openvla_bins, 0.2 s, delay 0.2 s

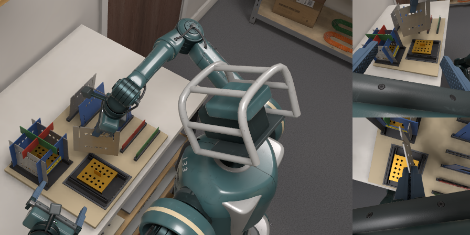R -229 40 1469, -48 51 72, 5 -80 60, 2. L -283 204 1267, 10 -47 88, 80 57 21, 110. Base. Camera 1416, 13 -62 -78

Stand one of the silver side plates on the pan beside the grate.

123 146 121 123 146 149 0 128 128 128 128 128 128 255 128 128 128
